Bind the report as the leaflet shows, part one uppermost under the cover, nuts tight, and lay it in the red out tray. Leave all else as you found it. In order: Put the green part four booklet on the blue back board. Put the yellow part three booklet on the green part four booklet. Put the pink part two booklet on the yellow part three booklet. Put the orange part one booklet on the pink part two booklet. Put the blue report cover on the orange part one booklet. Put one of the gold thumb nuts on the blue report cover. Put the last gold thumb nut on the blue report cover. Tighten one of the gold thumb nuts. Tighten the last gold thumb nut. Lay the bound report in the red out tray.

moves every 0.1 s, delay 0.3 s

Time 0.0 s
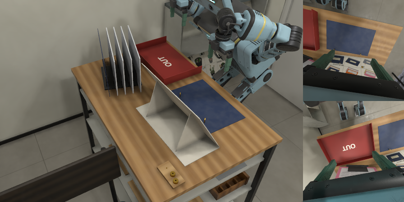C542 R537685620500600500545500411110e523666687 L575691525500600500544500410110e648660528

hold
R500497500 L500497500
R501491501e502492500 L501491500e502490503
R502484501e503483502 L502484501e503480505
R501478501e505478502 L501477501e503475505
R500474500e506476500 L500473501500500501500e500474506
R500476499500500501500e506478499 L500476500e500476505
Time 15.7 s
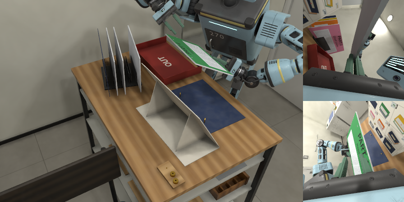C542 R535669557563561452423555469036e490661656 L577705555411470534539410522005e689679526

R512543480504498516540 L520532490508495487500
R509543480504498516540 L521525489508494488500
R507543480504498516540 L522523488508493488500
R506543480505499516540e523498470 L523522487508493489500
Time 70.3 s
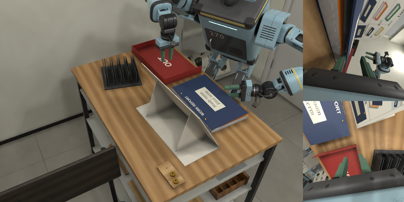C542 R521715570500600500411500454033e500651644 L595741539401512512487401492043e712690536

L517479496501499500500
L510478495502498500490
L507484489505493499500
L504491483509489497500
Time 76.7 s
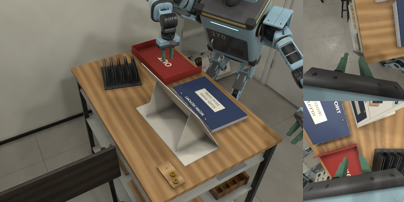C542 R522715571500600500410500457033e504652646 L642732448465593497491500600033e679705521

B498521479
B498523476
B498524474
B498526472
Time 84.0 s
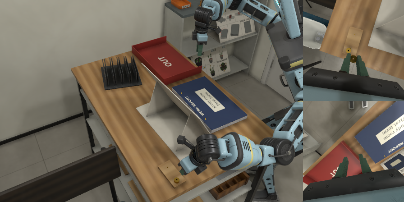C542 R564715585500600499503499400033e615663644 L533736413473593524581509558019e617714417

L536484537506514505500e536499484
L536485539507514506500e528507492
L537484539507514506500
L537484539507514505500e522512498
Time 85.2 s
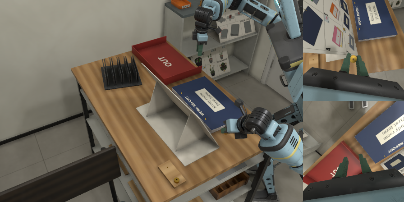C542 R564715585500600499503499400033e615663644 L573722457474581553597521515019e644721405

L479510548497501497500e456506527
L479511549497501496500
L479510549497501496500
L479510549497501496500
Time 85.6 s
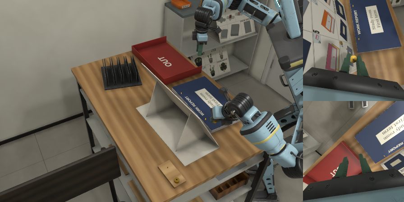C542 R564715585500600500503500400033e615663644 L567725474478584550598517513019e632721410

L480510549497500496500
L480510548496500497500
L480511548496501497500
L480511548497501496500
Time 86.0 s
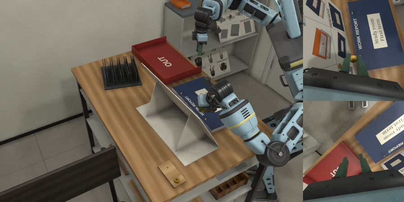C542 R564715585500600500503500400033e615663644 L558730496485588546599511511019e613724426

L480510548497501496500
L480510548497501497500
L481510547497501497500
L485508538497500497500
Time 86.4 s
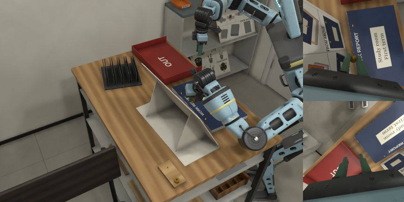C542 R564715585500600500503500400033e615663644 L549735517491591541599506509019e599724446

L489506528498500498500
L493503515
hold
hold
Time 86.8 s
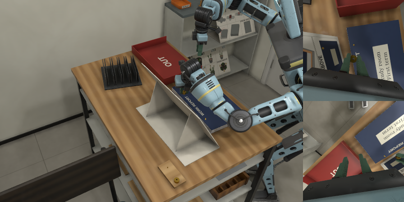C542 R564715586500600499503499400033e615663644 L541739537497593536600500507018e591720466

hold
L500504504
L501508508
L502513512
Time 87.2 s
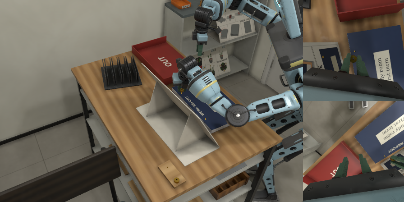C542 R564715585500600499503499400033e615663644 L539739540497593536600500508018e590719470

L502515513
L501515509
L500513503
L500510501
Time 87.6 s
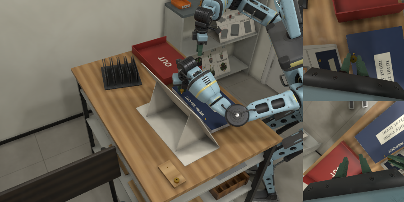C542 R564715585500600499503499400033e615663644 L540744544497593536600500507018e591721473

L501508500
L501508500
L501509500
hold
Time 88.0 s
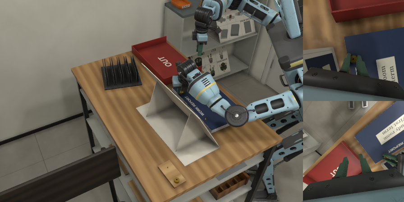C542 R564715585500600499503499400033e615663644 L540748546497593536600500508018e592723474

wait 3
L501507500
L502506500
L502505499
L501505499
L500504499
L500504500
hold
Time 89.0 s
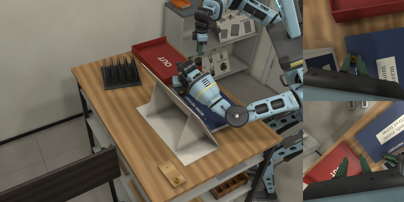C542 R564715586500600499503499400033e615663644 L540748546497593536600501508018e592723474

hold
L500505501
L501504501
hold
L502505501
hold
L503504501
L503504500
L503504499
hold
L503505499
L503505498
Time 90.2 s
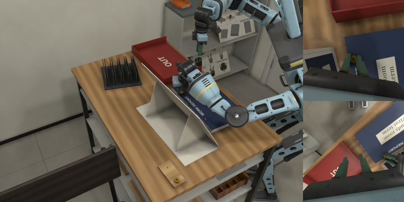C542 R564715586500600499503499400033e615663644 L540748546496593536600501508018e592723473

L502504497
L501505497
hold
L500504497
L499504497
L498505497
L498505498
L498504499
L497504499
hold
L497504501
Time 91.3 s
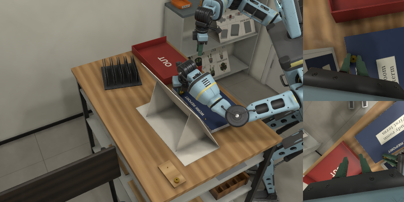C542 R565715585500600499503499400033e615663644 L540748546497593536600501507018e592723474

hold
L498504502
L499504502
L500504503
hold
L501504504
L503504503
hold
L504504503
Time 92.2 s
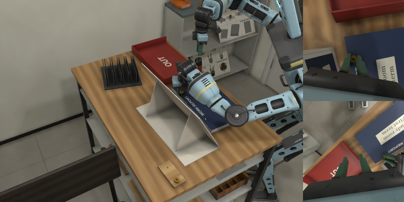C542 R564715585500600500503499400033e615663644 L540748546497593536600500508018e592723474

L505504503
L506504501
L504504499
L502504497
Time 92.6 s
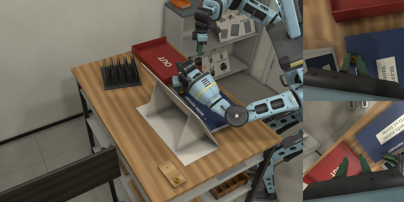C542 R564715585500600499503499400033e615663644 L540748546497593536600501508018e592724474

L501504496
L501504495
L500505493
L499505493
L497504493
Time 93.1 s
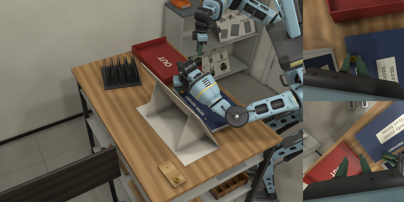C542 R564715586500600499503499400033e615663645 L541748546497593536600501507018e592724474

L496505494
L495505495
L495504497
hold
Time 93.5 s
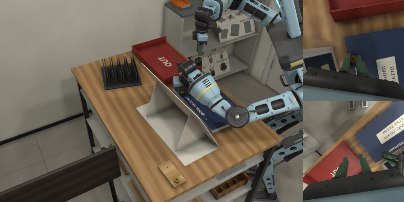C542 R564715586500600499503499400033e615663644 L541748545497593537600501507018e592724473

L496505499
L496504501
L496504503
L496504504
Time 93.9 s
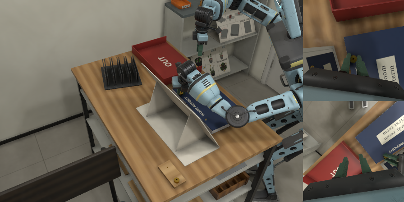C542 R564715585500600499503499400033e615663644 L539748545497593537600500507018e592723473

L498504504
L499504505
L500504506
L502504506
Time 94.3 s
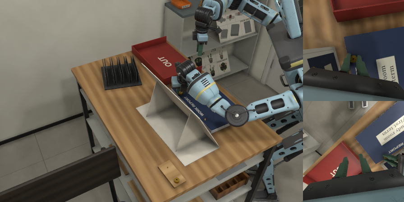C542 R564715585500600499503499400033e615663644 L539748545497593536600500507018e592723474

L503504505
L504504504
L505504504
L505504502
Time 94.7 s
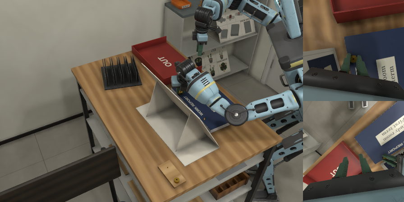C542 R564715585500600499503499400033e615663644 L539748546497593536600500508018e592723475

hold
L505504500
L505504499
L505504497
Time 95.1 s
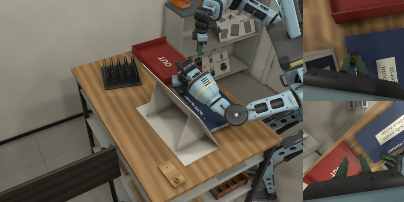C542 R564715585500600499503499400033e615663644 L540748547497593536600501508018e592723475

L504504496
L503504496
L502504495
hold
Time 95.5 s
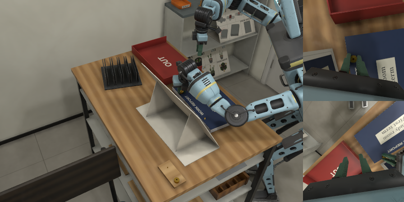C542 R564715586500600499503499400033e615663644 L540748547496593536600501508018e592724475

L501505494
L500505494
L500504493
L499504493
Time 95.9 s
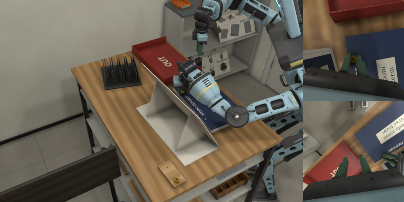C542 R564715586500600499503499400033e615663644 L541748546497593536600501508018e592724474

L498505493
hold
L497504495
L496504495
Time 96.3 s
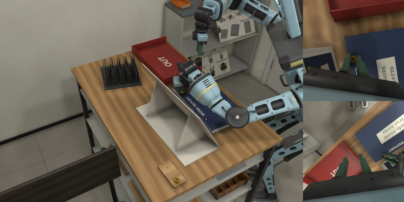C542 R564715586500600499503499400033e615663644 L541748546497593537600501507018e592724473

L495504494
L495504496
L496504498
L497504500
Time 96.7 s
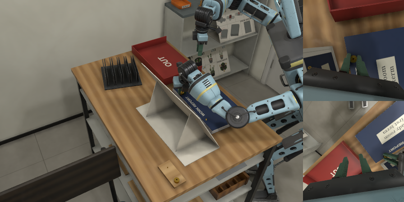C542 R564715585500600499503499400033e615663644 L540748545497593537600501507018e592724473

L497504502
L496504503
L496505504
L499504505
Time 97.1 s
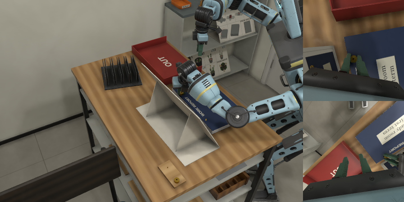C542 R565715585500600499503499400033e615663644 L540748545497593536600500507018e592724474

L501504505
L502504505
L503504505500502500500
L503504505
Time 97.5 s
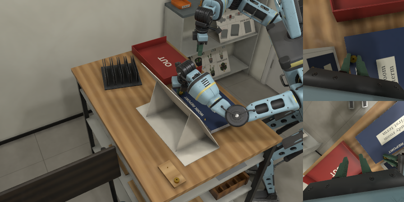C542 R564715585500600500503500400033e615663644 L539748545497593536600500508018e592723474

L504504505500500500500
L503504503500497500500
L503504502
L503504500500500499500
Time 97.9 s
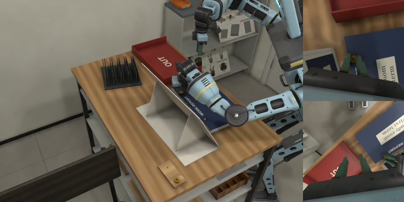C542 R564715585500600499503499400033e615663644 L539748546497593536600500506018e592723475

L503504500500503499500
L503504499500504499500
L503504498500501499500
L503504497500498499500
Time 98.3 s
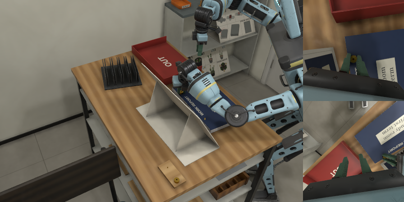C542 R564715585500600499503499400033e615663644 L540748546496593536600501509018e592724475

L502504497500497499500
L502504496
L501504496499502499500
L501504496499504499500
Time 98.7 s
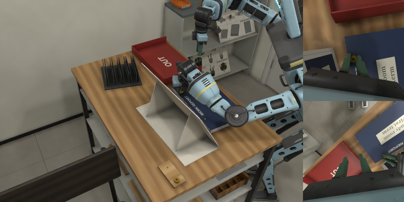C542 R564715586500600499503499400033e615663644 L540748546497593536600501508018e592724474

L500504496
L499505496499498499500
L499505496499496499500
L499504496
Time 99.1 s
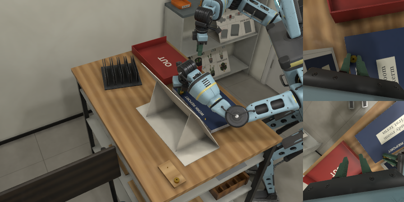C542 R564715586500600499503499400033e615663644 L540748546497593536600501506018e592724474

L498504496499500499500
L499505496499503499500
hold
L498504496499499499500
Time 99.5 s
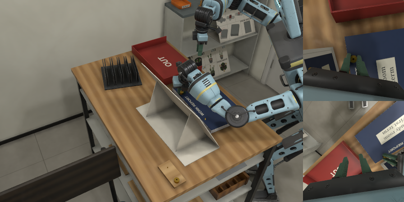C542 R564715586500600499503499400033e615663644 L540748546496593536600501508018e592724474

L498504495499496499500
L499504495
L499505495499499499500
L499505495499502499500
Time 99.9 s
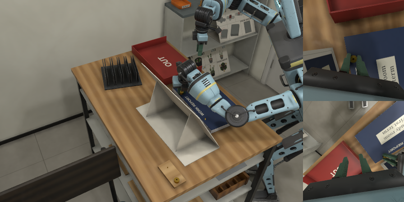C542 R564715586500600499503499400033e615663644 L540748546497593537600500506018e592724474

L499505495499503499500
L498504494499500499500
L498504494499497499500
L498505495499496500500
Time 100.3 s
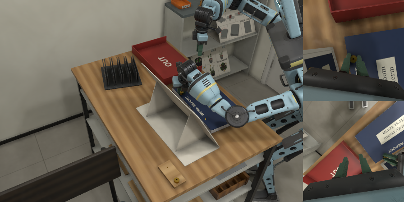C542 R564715586500600499503499400033e615663644 L540748546497593537600500506018e592724474

L499505498499498499500
L499504499499502499500
L499504500499503500500
L499505501
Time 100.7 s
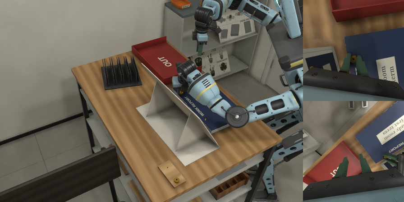C542 R564715585500600499503499400033e615663644 L540748545497593537600500508018e592724474

L498504502499498500500
L499504504499496500500
L499504505
L500504506500502500500
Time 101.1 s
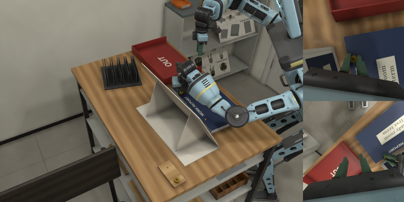C542 R564715585500600499503499400033e615663644 L540748545498593537600500506018e592724474

L502504505500504500500
hold
L503504504500499500500
L504504503500497500500
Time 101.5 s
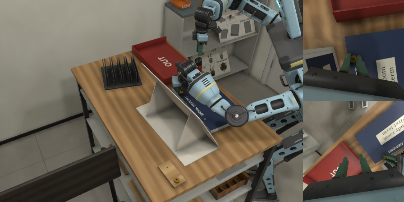C542 R564715585500600500503499400033e615663644 L539748546497593536600500507018e592724475

L505504502
L503504500500501499500
L503504499500503499500
L504504497500503499500
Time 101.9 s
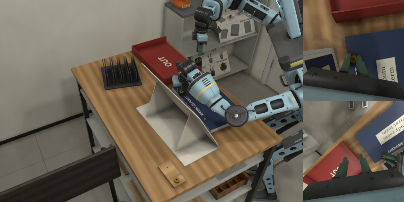C542 R564715585500600499503499400033e615663644 L540748547496593536600501509018e592724475

L503504496500500499500
L502504495500497499500
L500504494
L499504494499500499500
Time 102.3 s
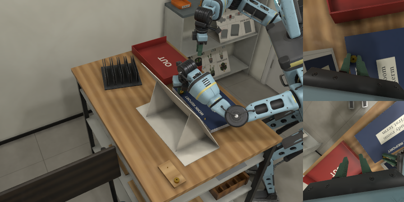C542 R564715586500600499503499400033e615663645 L540748546497593536600501506018e592725474

L498505494499502499500
L497505495499503499500
L496504495499501499500
L495504495499497499500
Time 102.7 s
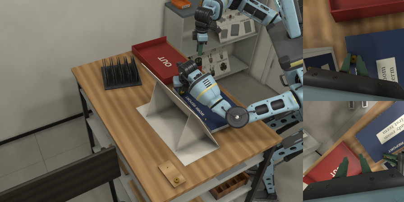C542 R564715586500600499503499400033e615663644 L540748546496593537600501508018e593725474

L494504497499495499500
L496504499499498499500
L498504501499501500500
L498504502499503500500
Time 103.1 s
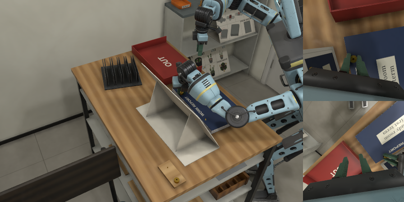C542 R564715585500600499503499400033e615663644 L539748545497593537600500508018e592724474

L497504503
L497504505499498500500
L499504505499496500500
L501504504
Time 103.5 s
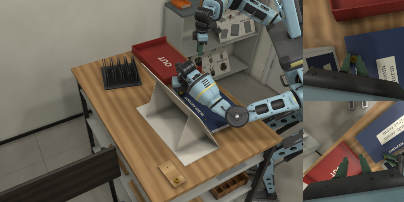C542 R564715585500600500503499400033e615663644 L539748545498593536600500506018e592724475

L503504504500501500500
L505505505500504500500
L506504505
L505504503500500500500
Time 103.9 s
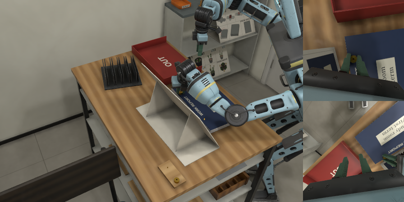C542 R564715585500600500503500400033e615663644 L539748546497593535600500509018e592724476

L505504502500497500500
L504504500500497499500
L504504498500500499500
L504504497500502499500
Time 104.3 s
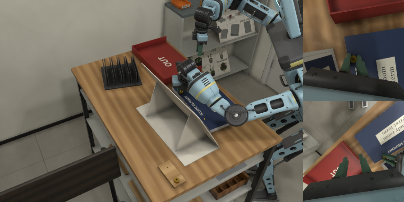C542 R564715585500600499503499400033e615663644 L540748547496593536600501508018e592725476

L503504497
hold
L502504497
hold
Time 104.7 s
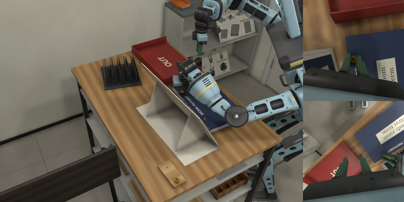C542 R564715586500600499503499400033e615663645 L540748547496593536600501508018e592725475

hold
L500500500500500500500
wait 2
L500500499
L500500499500500500514
hold
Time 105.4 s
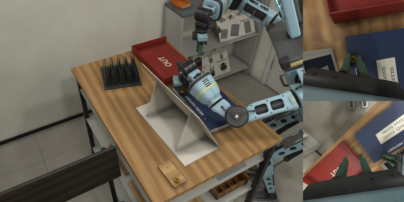C542 R564715585500600499503499400033e615663644 L541748547496593536600501507018e593725475

hold
hold
L500497500
L501490499500499499500
L503480495
